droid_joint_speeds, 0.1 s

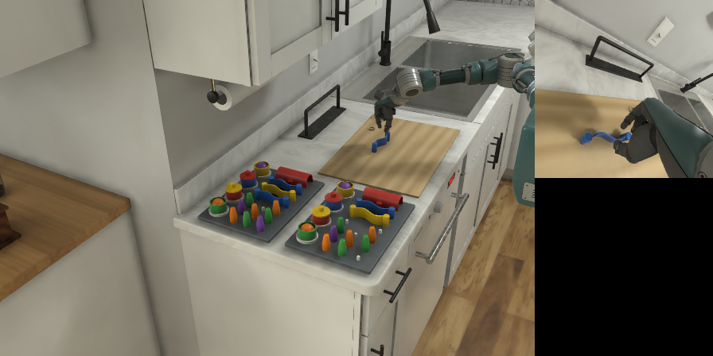R joints 85 63 -91 98 51 -73 76, 604 -337 82, 0 0 -100, 84 -55 0, 12, tips 15 28 124, 15 66 126, 7 44 74, -10 40 66, -21 39 59. Torso joints 736. Base. Camera -31 1332 955, 48 -71 -52, -84 -53 -5

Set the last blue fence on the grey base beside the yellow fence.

[-0.23, -0.08, -0.04, -0.09, -0.18, 0.17, 0.15, 0.94, 0.000, 0.000, 0.000, 0.000, 0.000, 0.000, 0.000, 0.000, 0.000, 0.000, 0.000, 0.000, 0.000, 0.000, 0.000, 0.001, 0.000, 0.000, 0.00]
